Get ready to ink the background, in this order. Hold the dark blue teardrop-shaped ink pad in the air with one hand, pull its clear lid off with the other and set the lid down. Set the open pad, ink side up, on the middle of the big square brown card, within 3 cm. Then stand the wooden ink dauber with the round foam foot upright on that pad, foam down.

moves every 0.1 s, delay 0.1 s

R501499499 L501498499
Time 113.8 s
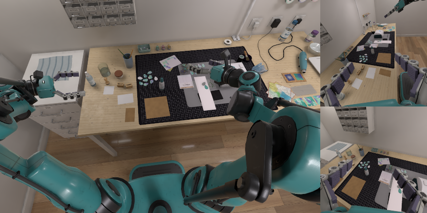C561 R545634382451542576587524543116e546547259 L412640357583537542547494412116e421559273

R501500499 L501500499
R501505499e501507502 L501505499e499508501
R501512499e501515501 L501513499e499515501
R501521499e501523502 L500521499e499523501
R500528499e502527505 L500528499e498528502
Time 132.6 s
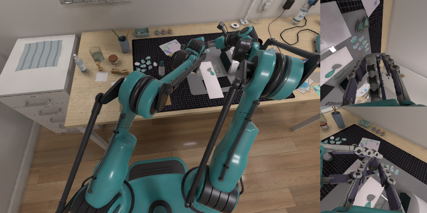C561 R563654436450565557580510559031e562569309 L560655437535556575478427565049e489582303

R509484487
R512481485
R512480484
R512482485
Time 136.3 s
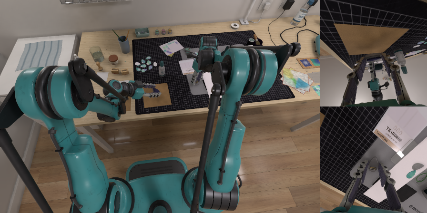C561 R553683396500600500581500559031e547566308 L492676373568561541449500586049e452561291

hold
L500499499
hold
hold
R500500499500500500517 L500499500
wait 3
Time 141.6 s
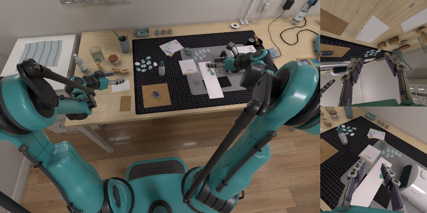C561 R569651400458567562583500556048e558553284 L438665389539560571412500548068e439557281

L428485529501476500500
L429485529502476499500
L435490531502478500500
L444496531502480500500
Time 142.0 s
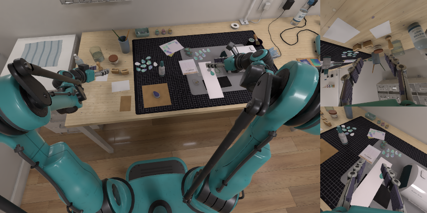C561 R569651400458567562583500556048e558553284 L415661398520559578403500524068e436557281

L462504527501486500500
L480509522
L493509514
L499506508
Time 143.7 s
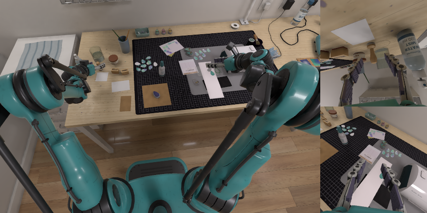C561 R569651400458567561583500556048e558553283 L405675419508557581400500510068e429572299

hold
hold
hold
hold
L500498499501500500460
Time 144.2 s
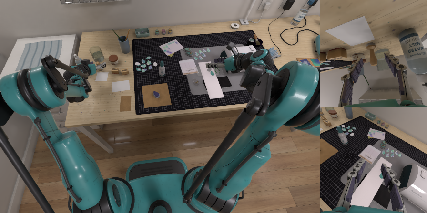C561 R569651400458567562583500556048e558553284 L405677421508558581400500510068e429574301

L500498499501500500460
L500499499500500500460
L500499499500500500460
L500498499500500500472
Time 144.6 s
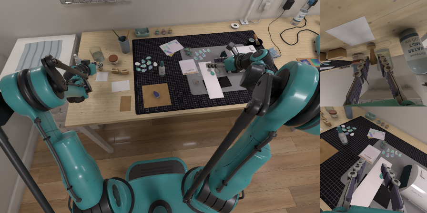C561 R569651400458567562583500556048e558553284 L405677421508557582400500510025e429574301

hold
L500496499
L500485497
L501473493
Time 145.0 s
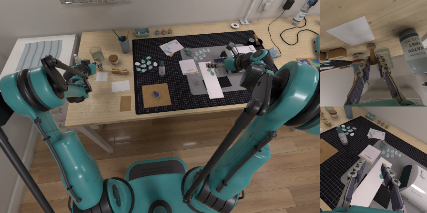C561 R569651400458567562583500556048e558553283 L405676421508557582400500510020e429574301

L512464484500503500500
L525462474500506500500
L540468466501510500500
L549476460501513500500
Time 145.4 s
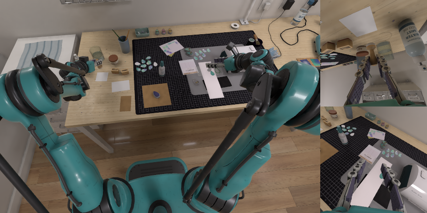C561 R569651400458567562583500556048e558553284 L409666416511558581401500513020e432567294

L555482457501514500500
L557485456500515500500
L559488455500515500500
L559490455500516499500
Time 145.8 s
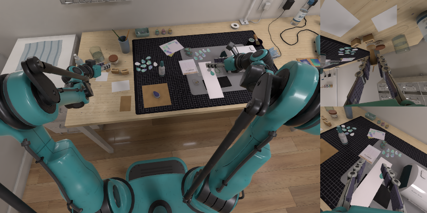C561 R569651400458567562583500556048e558553284 L427660403522557579404499528020e438559284

L559493454500516499500
L559495454500516499500
L559498454500516500500
L560500454500516500500
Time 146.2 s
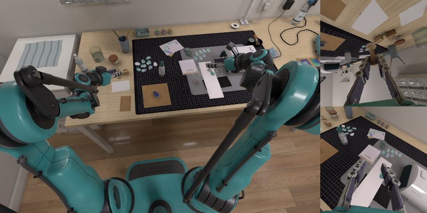C561 R569651400458567561583500556048e558553284 L445658389535557574410500543020e443554275

L559503455500516500500
L559505454500515499500
L558507454500515499500
L558508456500515499500
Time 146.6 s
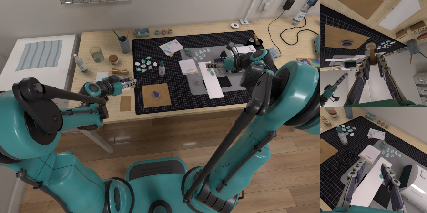C561 R569651400458567561583500556048e558553284 L464660375547557568418499557020e448551270

L556510465500514500500
L552511477499512500500
L540511492
L527509502
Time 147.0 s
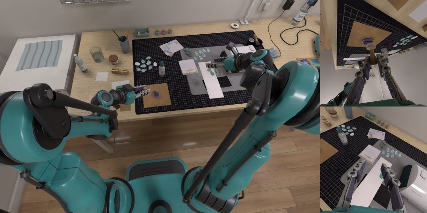C561 R569651400458567562583500556048e558553284 L482663364556557560427499568020e451551269

L515505506
L508503505
hold
hold
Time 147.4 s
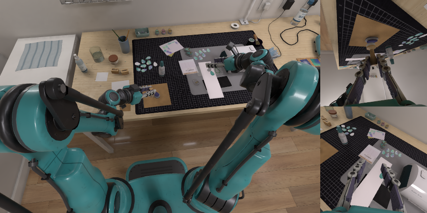C561 R569651400458567561583500556048e558553284 L487665366557557559429500570020e453552274

hold
hold
L506501506
L513503513
L517508517
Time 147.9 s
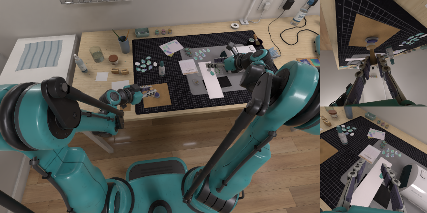C561 R569651400458567562583500556048e558553284 L488666367557557559429500570020e453553275

L516511516500501500500
L511512511
L505512505
L501509502
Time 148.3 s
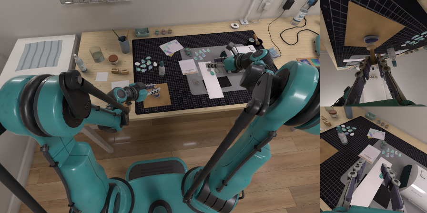C561 R569651400458567561583500556048e558553284 L493669372558557558429500570020e455555281

L500506499
hold
hold
hold
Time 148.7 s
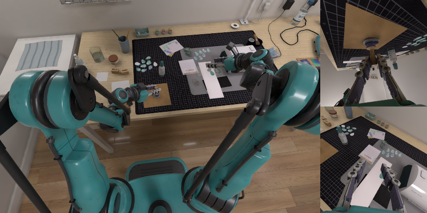C561 R569651400458567562583500556048e558553284 L494672372558557558429500571020e455557285

L499500499500500500536
hold
hold
hold
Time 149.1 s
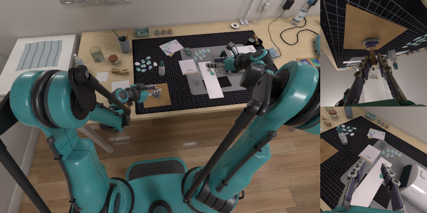C561 R569651400458567562583500556048e558553284 L494672372558557558429500571031e455558285

hold
hold
L498497498
L493490492
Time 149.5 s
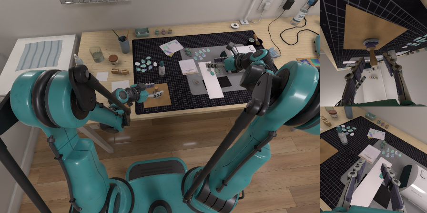C561 R569651400458567562583500556048e558553284 L494672372558557558429500571056e455558285

L486482485
L477472477
L472465472
L470460470
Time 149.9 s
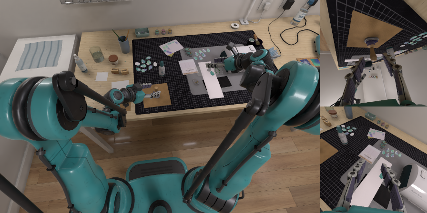C561 R569651400458567561583500556048e558553284 L489667368558557558429500571056e454554279

L471460470
L477466476
L483475482
L490484489
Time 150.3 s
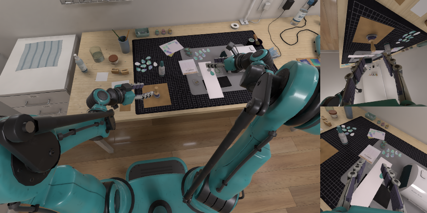C561 R569651401458567562583500556048e558553284 L481655359558558558429500571056e452548258

L494490494
hold
hold
hold
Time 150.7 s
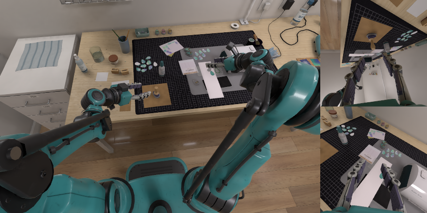C561 R569651401458567561583500556048e558553284 L479652357558557558429500571056e453547251

hold
hold
hold
hold
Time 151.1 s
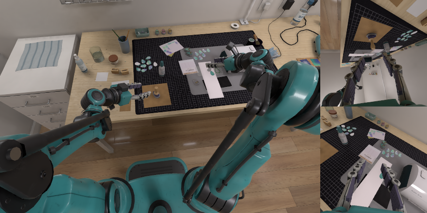C561 R569651400458567562583500556048e558553284 L479652357558557558429500571056e453547251

hold
hold
hold
hold
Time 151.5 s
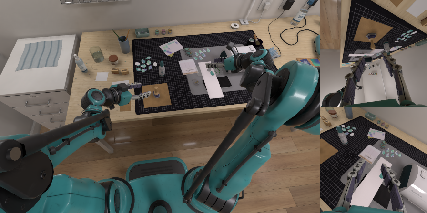C561 R569651400458567562583500556048e558553284 L479652357558557558429500571056e453547251

done
